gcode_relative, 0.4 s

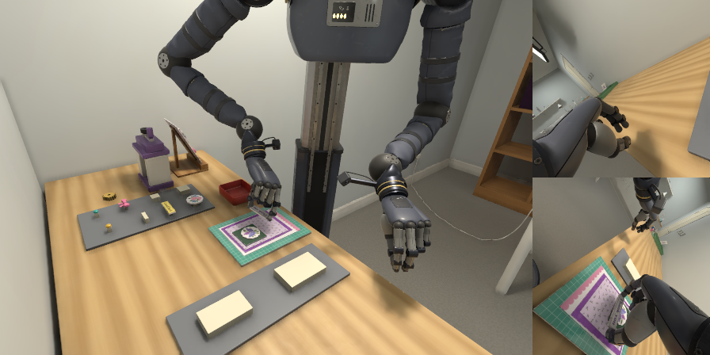R 237 -205 57, 25 -23 -94, 74 67 3, 42, tips 16 7 124, 15 85 125, 6 44 69, -10 42 61, -21 40 55. L 444 72 74, 48 1 -88, -88 4 -48, 13, tips 15 -33 125, 24 -60 126, 6 -60 125, -10 -41 66, -21 -39 60. Base. Camera 883 -200 477, -89 1 -45, 0 100 2

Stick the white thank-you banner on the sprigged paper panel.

T1 G91 G1 X-0.4 Y5.4 Z-6.7 A0.0 B0.0 C-4.2 S27.4
T2 G91 G1 X0.0 Y0.0 Z0.0 A0.0 B0.0 C0.0 S12.9
